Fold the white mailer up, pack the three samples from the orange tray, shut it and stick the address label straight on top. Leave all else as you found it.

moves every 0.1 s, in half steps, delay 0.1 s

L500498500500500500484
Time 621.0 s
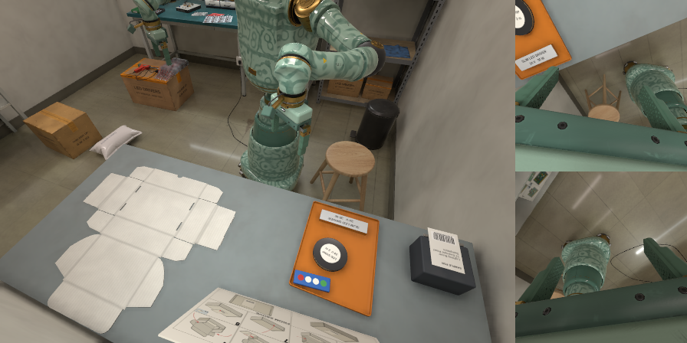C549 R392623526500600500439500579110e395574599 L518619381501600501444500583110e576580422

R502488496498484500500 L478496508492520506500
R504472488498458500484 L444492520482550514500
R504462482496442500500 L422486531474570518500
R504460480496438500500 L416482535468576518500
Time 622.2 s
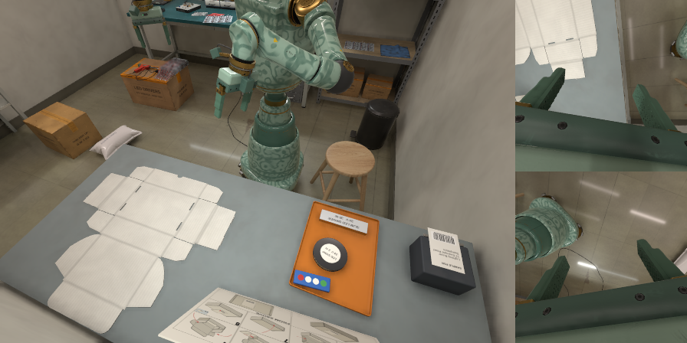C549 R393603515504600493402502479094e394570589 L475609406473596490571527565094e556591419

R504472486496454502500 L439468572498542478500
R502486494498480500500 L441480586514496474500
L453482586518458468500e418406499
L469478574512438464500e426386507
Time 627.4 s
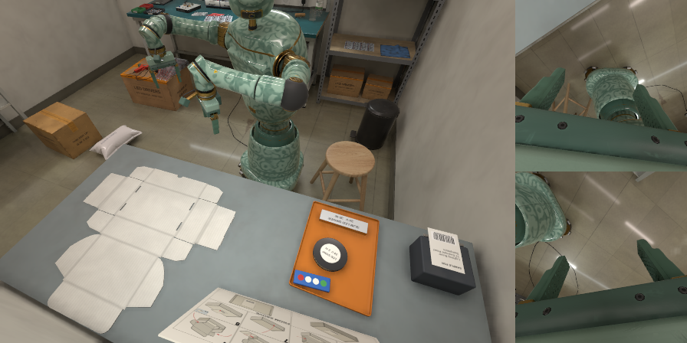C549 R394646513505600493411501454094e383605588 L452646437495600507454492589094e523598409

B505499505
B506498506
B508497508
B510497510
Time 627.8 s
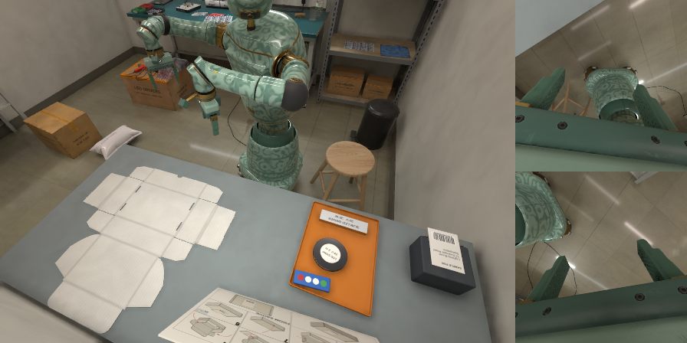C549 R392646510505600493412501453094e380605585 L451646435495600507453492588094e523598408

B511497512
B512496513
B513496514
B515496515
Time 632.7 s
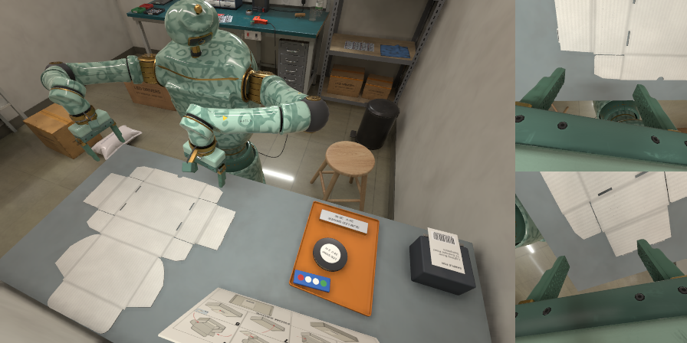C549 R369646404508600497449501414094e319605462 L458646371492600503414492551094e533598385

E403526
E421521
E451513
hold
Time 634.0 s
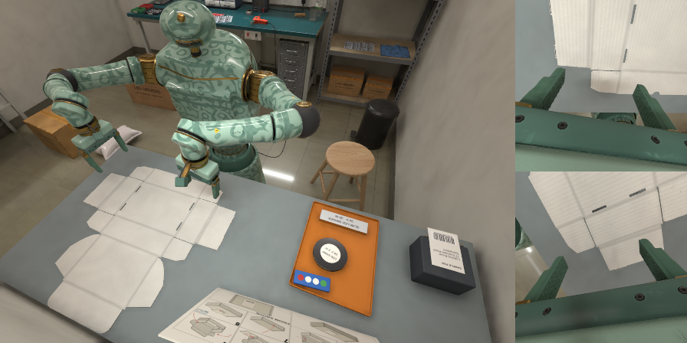C549 R374652392508600497453501412099e323608454 L452652361493600504412492547088e528601382

R547554399496488500500 L444552408498488500500
R547554397496488500500 L444554408496488500500
R547556395496488498500 L444558406498488500500
R545552403494490498500 L446552412498488500500
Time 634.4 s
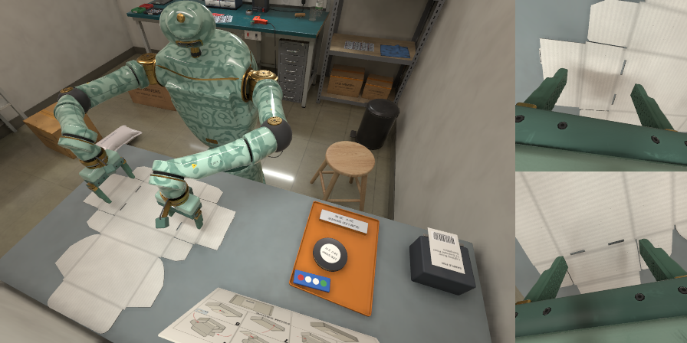C549 R385665368509600497462501407099e343619432 L438666339494600504408493538088e504610376

R528532440494494500500 L466532446
L487510481
R502498500
hold
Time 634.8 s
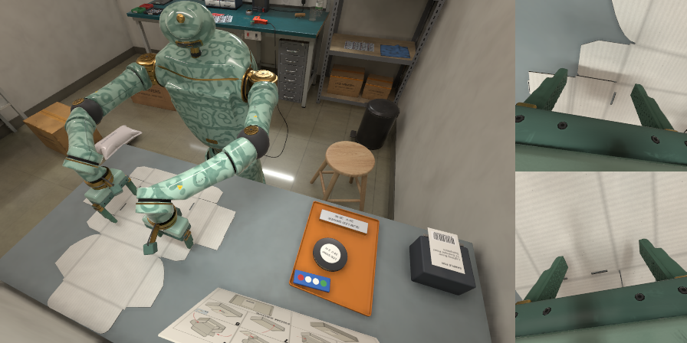C549 R388670360510599496465500406099e350622427 L434670332494600503407493535088e494614376

hold
hold
R500496500
hold
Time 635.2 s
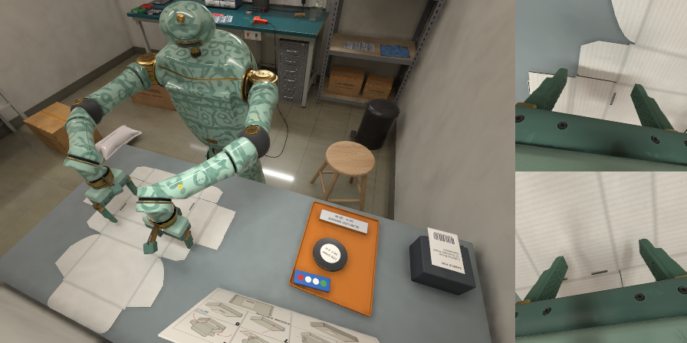C549 R388670360510599495465499406099e350622428 L434670332494600503407493535088e495614376

hold
hold
R502520500 L498522502
R504542500 L498546502500498500500
R506556500 L496558502
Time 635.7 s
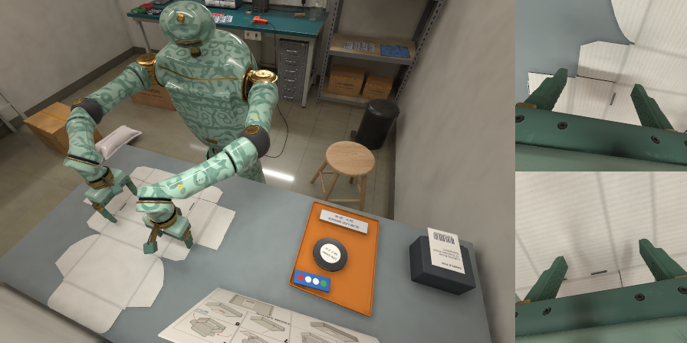C549 R388671360510599495465499406099e350623428 L434671332494600503407493535088e495615376

R506552500 L496552500
R504538500 L498540502
R502526500 L500524502
R502520502 L500510502
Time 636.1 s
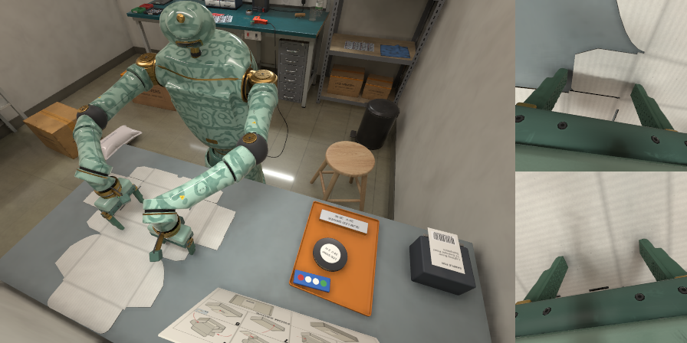C549 R389682360510599495465499406099e351629428 L433683332494600503406493534088e493621376

R500522502
hold
R500522500
L498508502502500502500
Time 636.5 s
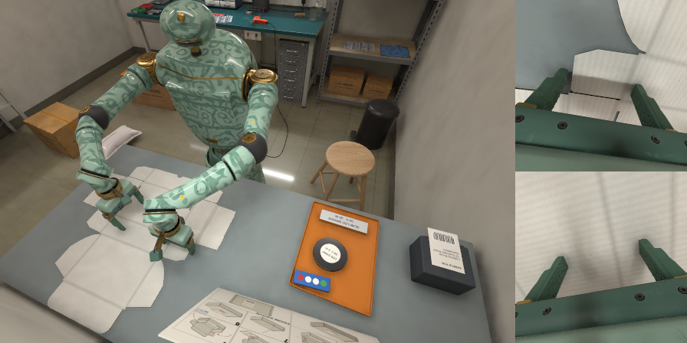C549 R389683360510599495465499406098e352630428 L433683332494600502406494534088e493621376

hold
hold
R500524500 L494508504
R500526500 L488506505
L483506507
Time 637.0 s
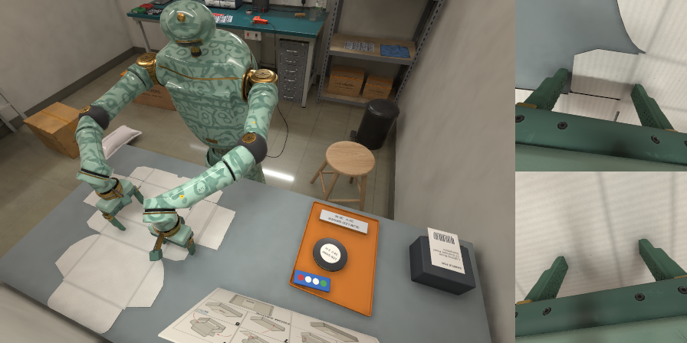C549 R389683360510599496465499406098e352630427 L433683332495600501406495535089e492621376

L479504509
L483502507
L490498503
L490490503
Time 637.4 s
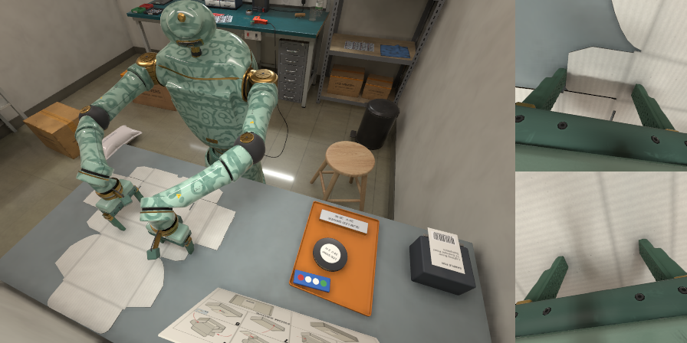C549 R389683360509599496465499406098e352630427 L432683333496600501406495535090e491621376

L488480505
L486470505
L481466507
L475464508
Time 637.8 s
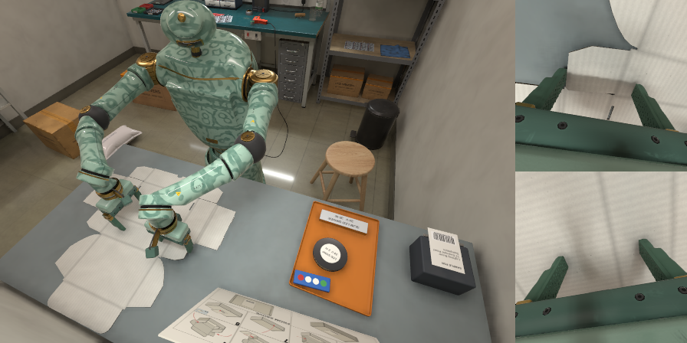C549 R389683360509599496465499406098e352630427 L431679333495600502406495534090e491618376

L471462510502500504487
L467464512503500508500
L459466515505500512474
L451482517505502512500
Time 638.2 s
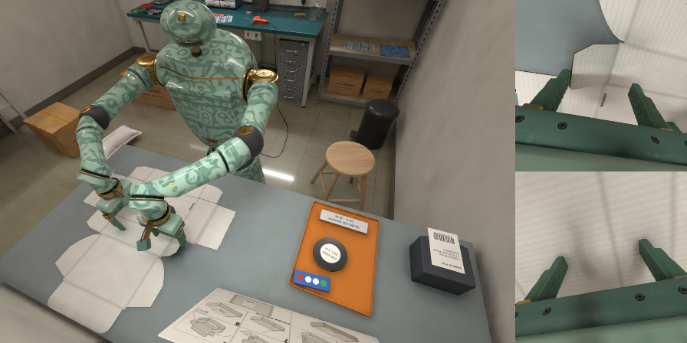C549 R389683360509599496465499406098e352630427 L428671334494600501406494534080e489615377

R502528500 L444502520507502515481
L447518518509500517500
L453536515509500517489
L459550513507500516500
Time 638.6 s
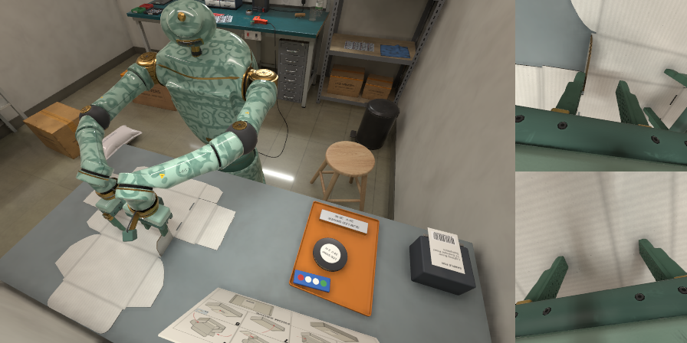C549 R389683360510599495465499406098e352630427 L418665338486599505407485534032e484614378

R498528502500500502500 L467556510505500514500
L467548508505500514500
L467538510e486518505
L474540506502500504500
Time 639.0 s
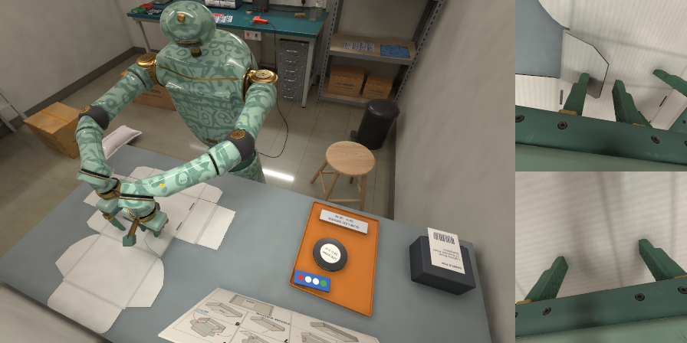C549 R389683360509599496465499406098e352630427 L412673340478597508409476533034e483619378

L484538503
L492526499
hold
hold
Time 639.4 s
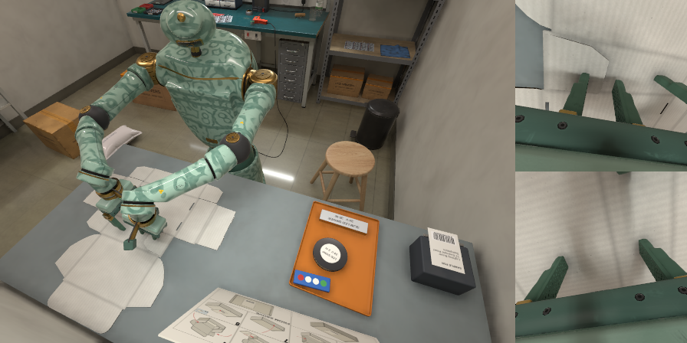C549 R389683360509599496465499406098e352629427 L408680342476597509409474533034e480623379

L513458493498500498500
L527414492496502494540
L534408504493512489540
L531434522489526485540
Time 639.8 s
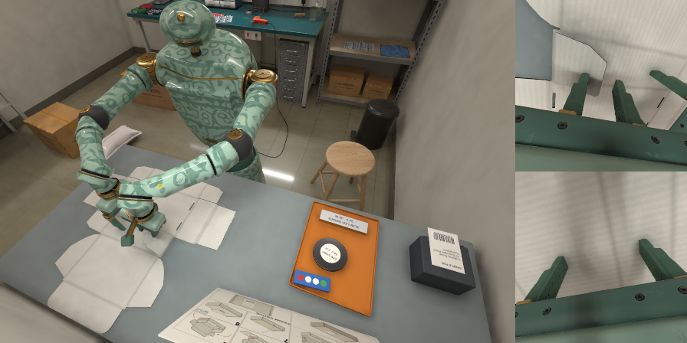C549 R389683360509599496465499406098e352629427 L412669341479597507409478535057e484615378

L527466544487542487516
L526490562486554493500
L525502570484562495500e555492494
L525504572484562495500
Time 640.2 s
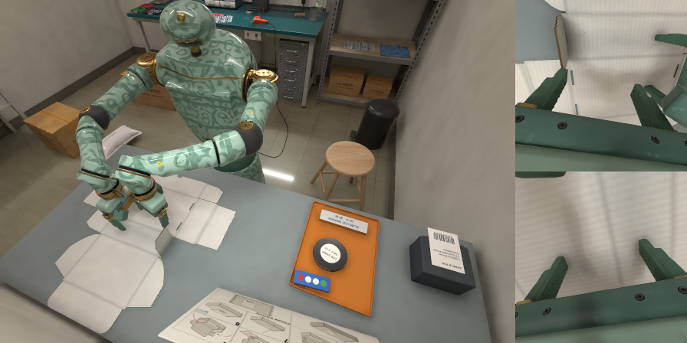C549 R389683360509599496465499406098e352629427 L417662349486599502421488560088e491612376

L521506576486562493500
L519512577488564493500
L512518583493564491500
L508524587495564490500
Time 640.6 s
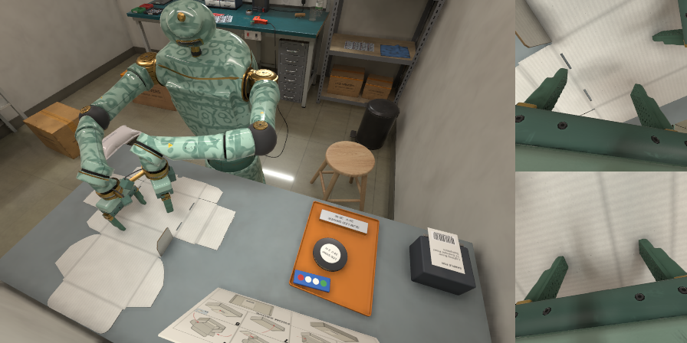C549 R389683360509599496465499406098e352629427 L422664367490599496460500592088e500612376

L504528588497564488500
L504530588497564488500
L503536580497560490500
L503544568497556490500
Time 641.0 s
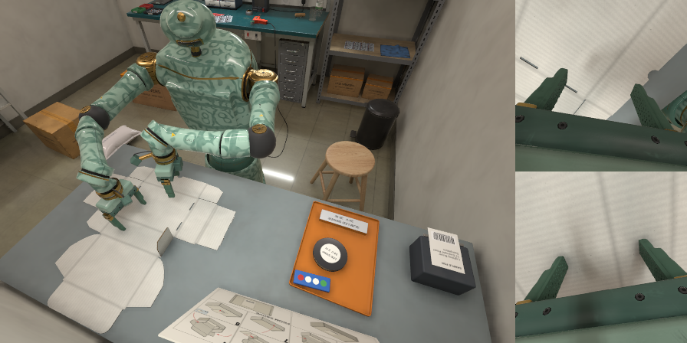C549 R389683360509599496465499406098e352629427 L423669384495600496500504600088e498614376

L501558542496544494500
L499566516496530498500
L500552502498514500500
L500530498
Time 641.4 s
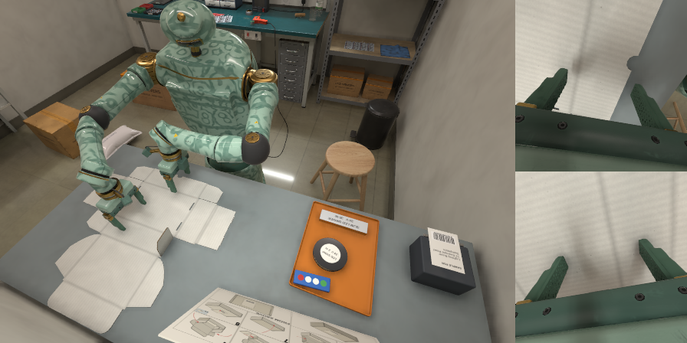C549 R389683360509599496465499406098e352629427 L423682394498600493534507594088e494624376

hold
L498510496
hold
hold
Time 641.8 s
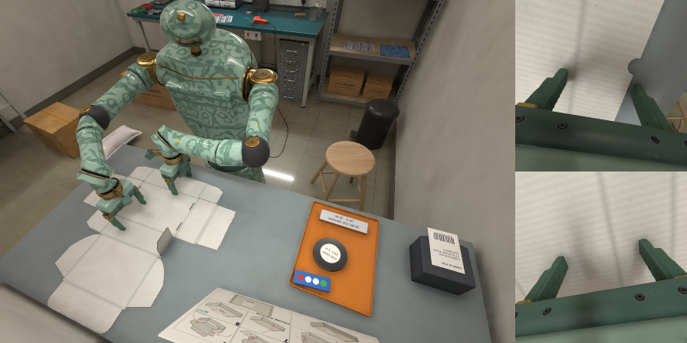C549 R389683360509599496465499406098e352629427 L423683394498600494534506594088e494624376

L497508492
L495506488
L491506483
L489504479
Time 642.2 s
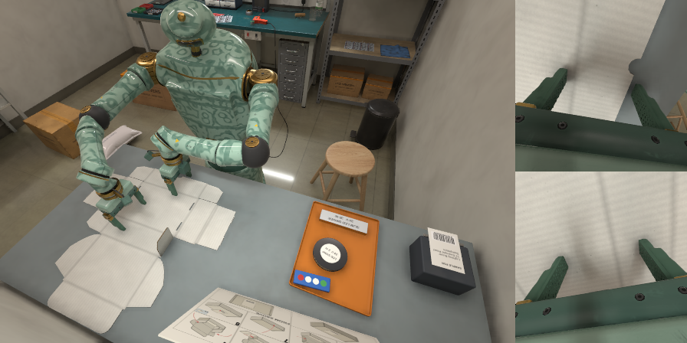C549 R389683360509599496465499406098e352629427 L423683394498600495535505594089e494625376

L493502483
L495498490
L497490490498498504500e506504498
L495480490498498506500
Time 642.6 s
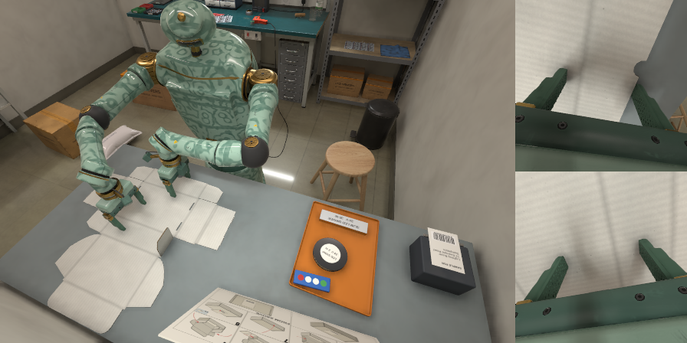C549 R389683360509599496465499406098e352629427 L422683392498600495535505594089e494625376

L495474486498498506500
L493466482499498508500
L492464475499498508500
L488460469499498508500
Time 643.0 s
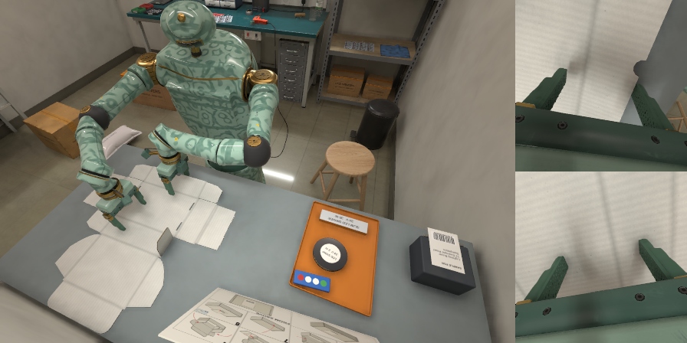C549 R389683360509599496465499406098e352630427 L422677391494600496534505594090e496623376

L485462461501498510500
L483470451505500510507
L484498447517502509500
L485522451528502508500
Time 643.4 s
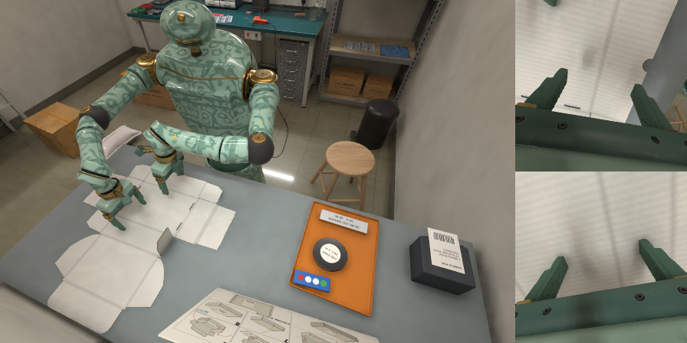C549 R389683360509599496465499406098e352630427 L419671385490599499534505594088e498621376

L489546461520502505500
L492556471508500503500
L495544486
L496528494
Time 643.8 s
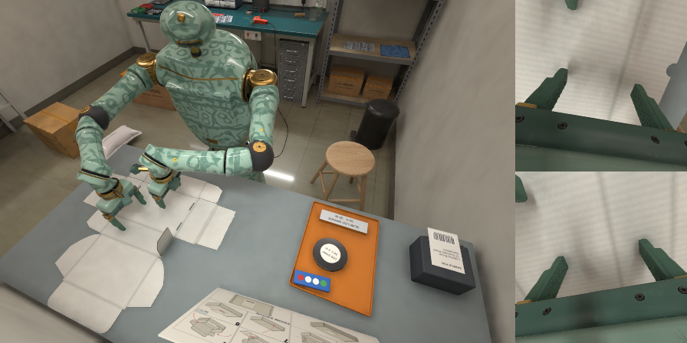C549 R389683360509599496465499406098e352630427 L417680377487598513535492593088e497631377

L498520498
L498516498
L500516498
hold
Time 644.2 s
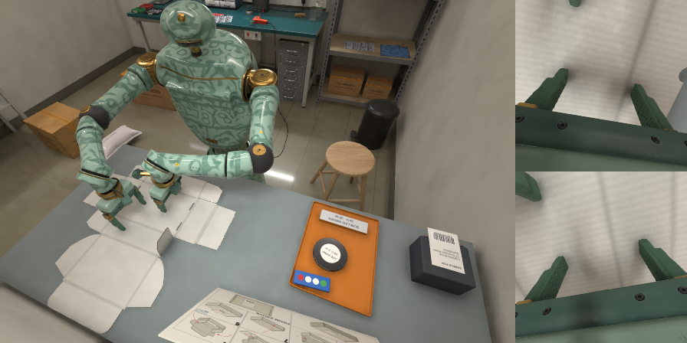C549 R389683360509599496465499406098e352630427 L417682376486598511535494593087e497632377

hold
L500470498
L500426500
L501406512
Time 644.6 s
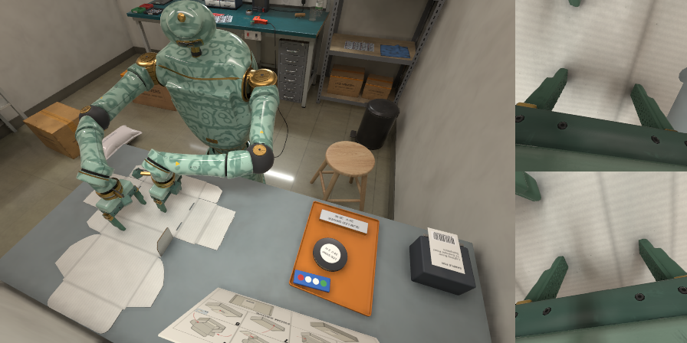C549 R389683360509599496465499406098e352630427 L417680376486598511535494593088e497631377

L508420527498500496500
L517448549487500489500
L521478572477498484500
L523514572477498484500
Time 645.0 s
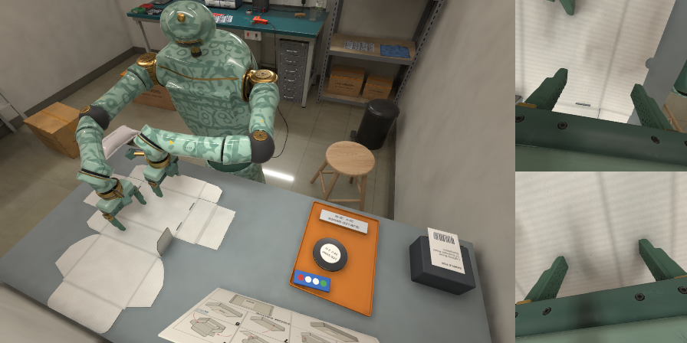C549 R389683360509599496465499406098e352630427 L419664382489599507535497594088e498617376

L520544557483500487500
L512574533491500491500e484538501
L505590514
L502564502
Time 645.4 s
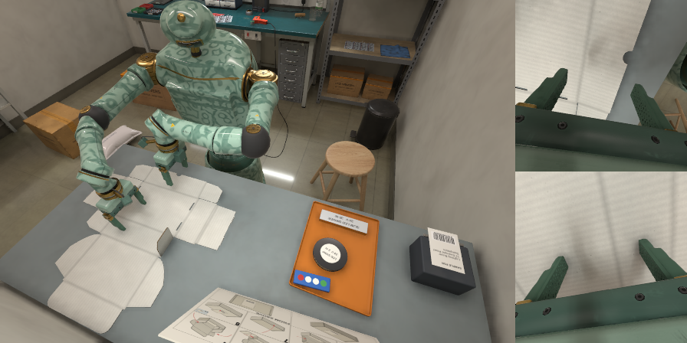C549 R389683360509599496465499406098e352629427 L423674395498600493534507594088e494620376

L500524498
hold
hold
hold
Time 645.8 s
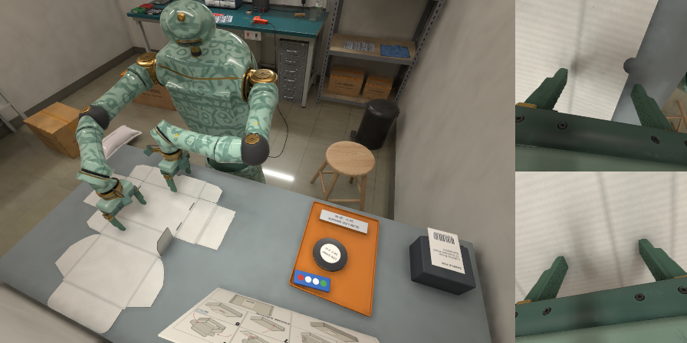C549 R389683360509599496465499406098e352629427 L423679395498600493534507594088e494622376

hold
L498502496
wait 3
L498514496
L497524492
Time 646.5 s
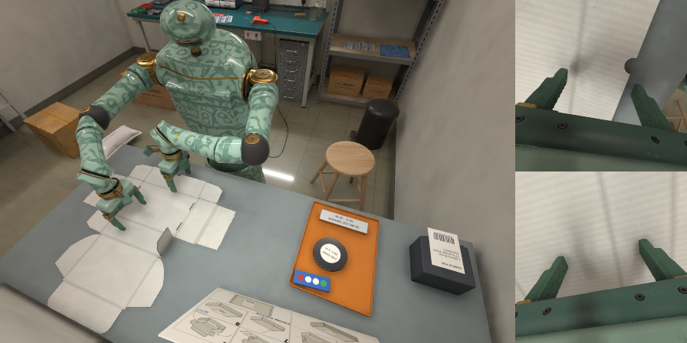C549 R389683360509599496465499406098e352629427 L423679395498600493534507594088e494622376

L497526492
L498520494
L497510492
L495510486
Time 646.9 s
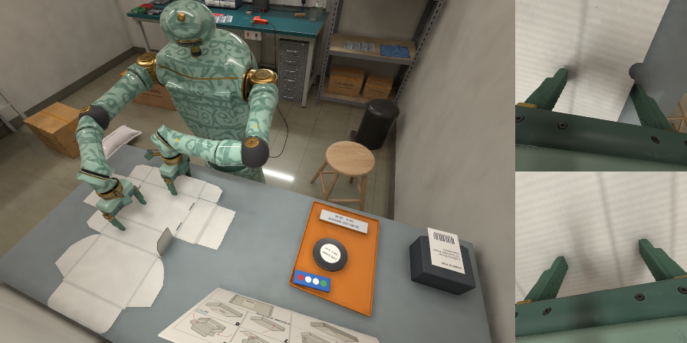C549 R389683360509599496465499406098e352629427 L423683394498600494534506594088e494625376

L493510481
L494508478
L493506481
L495502486
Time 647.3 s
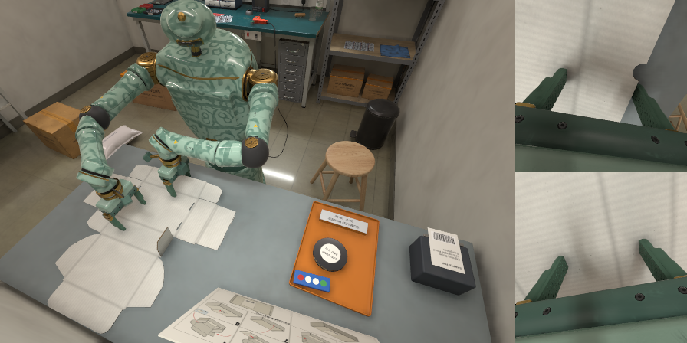C549 R389683360509599496465499406098e352629427 L422683392499600496535504594090e494625376

L497494488496500506500
L497484488
L495474486498500506500
L493468482498500506500
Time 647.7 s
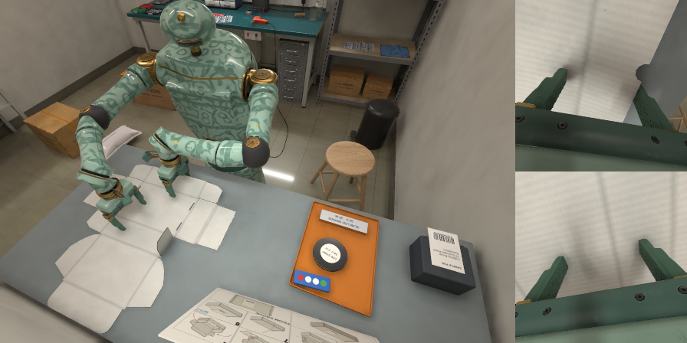C549 R389683360509599496465499406098e352629427 L422682392497600495535505594089e494624376

L493464478499498508500
L492462473501498508500
L488462465503500508500
L487470459507502509500
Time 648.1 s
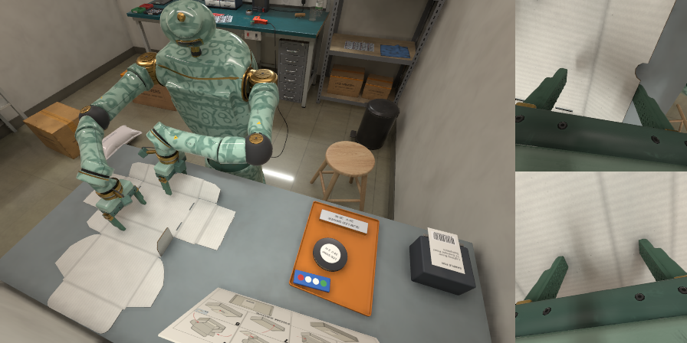C549 R389683360509599496465499406098e352629427 L421674388492600496534506594089e497621376

L485494451519502509500
L486522445528502508500
L489550449518502505500
L490564465
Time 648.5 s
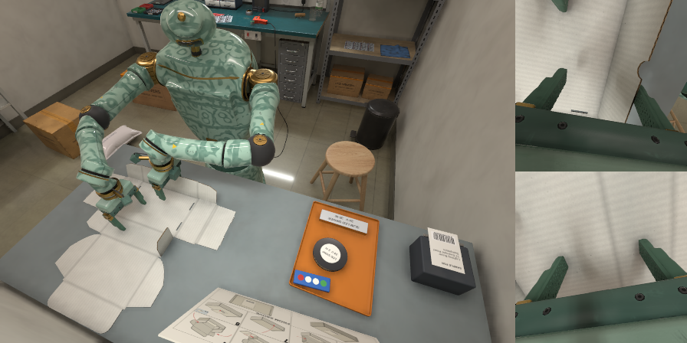C549 R389683360509599496465499406098e352629427 L418672380487599510535495594089e498624376

L493550482
L497534492
L498522496
L500518496500500500500
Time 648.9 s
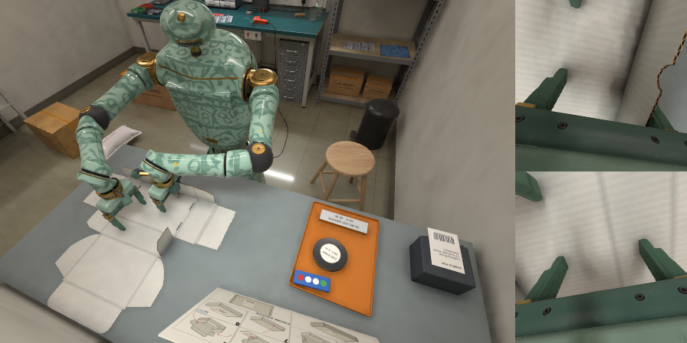C549 R389683360509599496465499406098e352629427 L417682376486598512536493593088e497631377

L500518496
hold
hold
R500516500 L500520498
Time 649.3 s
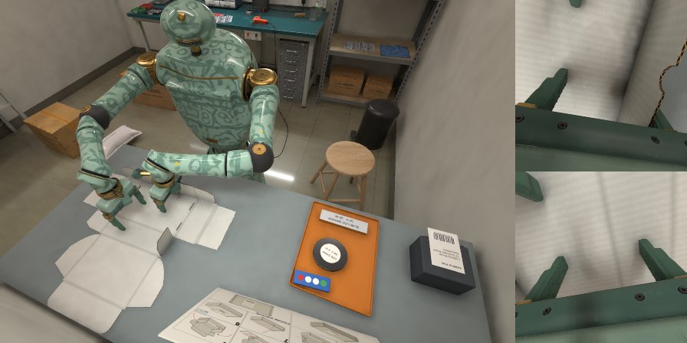C549 R389683360509599496465499406098e352629427 L417682376485598510536495593087e497631377

R500500506 L500524498
R494464532496500498500
R486426561492500495460 L500524498
R482416583492500495460
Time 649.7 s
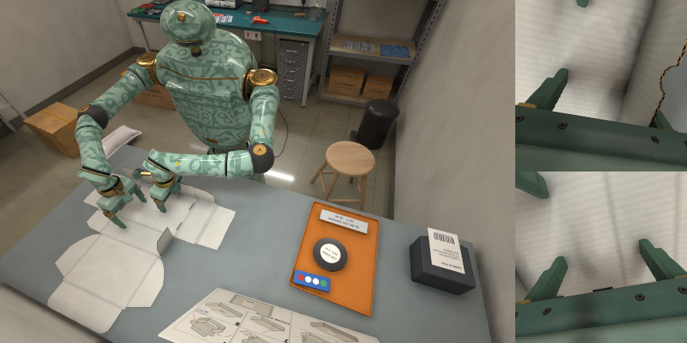C549 R389680363510599495465499406099e348628429 L417682376485598509536497593087e498631377

R484426593496500496460
R485438603498500494460
R487450609498500494460
R492472614500500496477
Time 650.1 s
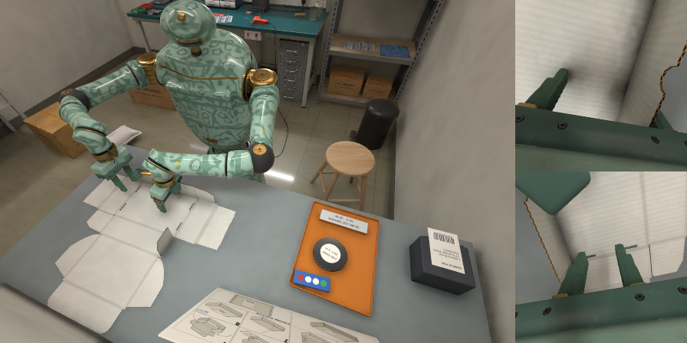C549 R386664382513599489465494407023e331620442 L417682376485598509536497593087e498631377

R494498612
R486536589500500500500
R474570560498500502500
R460592527492502505500
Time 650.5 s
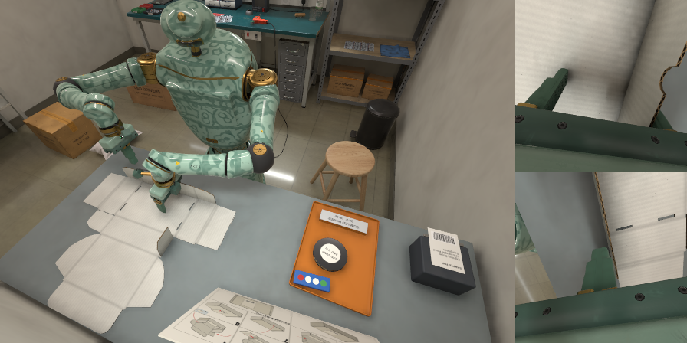C549 R384662405514598487464492407000e320619458 L417682376485598509536497593087e498631377

R454592499485502507500
R458562465484502505500
R468526440486502501500
R485506427490502497500
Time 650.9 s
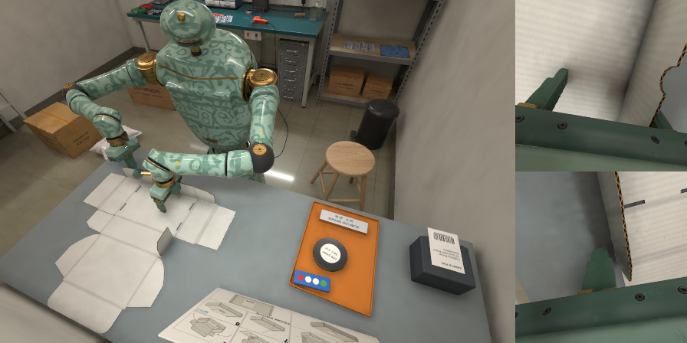C549 R375680404511597476463482409000e317631467 L417682376485598509536497593087e498631377

R501502426496502494500
R521500431503500490500
R538502442509498491500
R551502457515496493500
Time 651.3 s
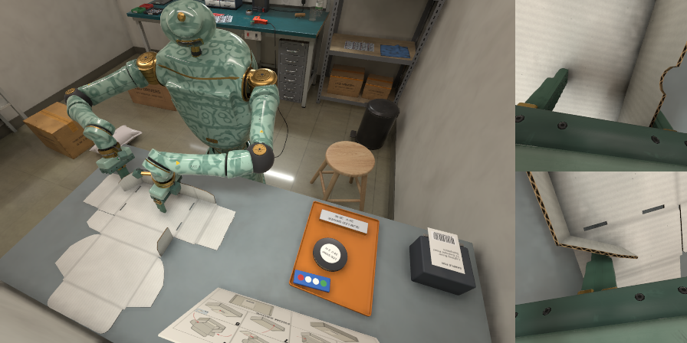C549 R376680391515596475462482409000e320632460 L417682376485598509536497593087e498631377

R558502472518494495500
R557500488522496499500
R552502502520498503500
R543502511514498503500
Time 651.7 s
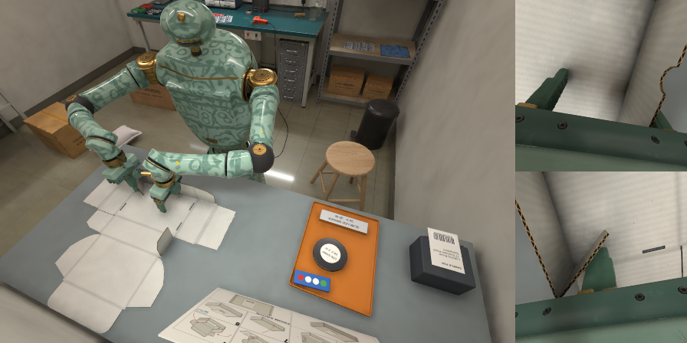C549 R389680386518598490465497406000e331630444 L417682376485598509535497593087e498631377

R533502514
R518502507
R504502498500500500500
R484502477500500502500
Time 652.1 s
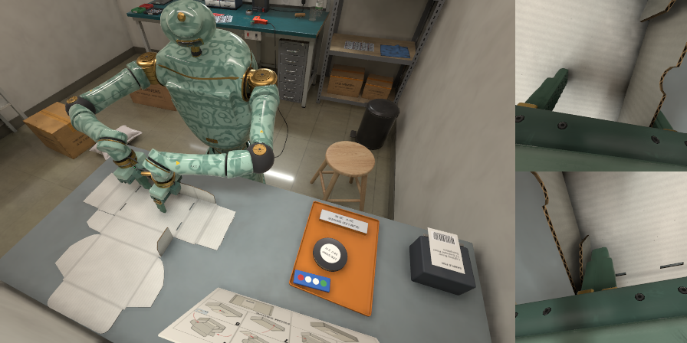C549 R395680388516598494465500406000e333629442 L417682376485598509535497593087e498631377

R465502452502502504500
R459500429504510504500
R461498421506520504500
R460492439506538504500
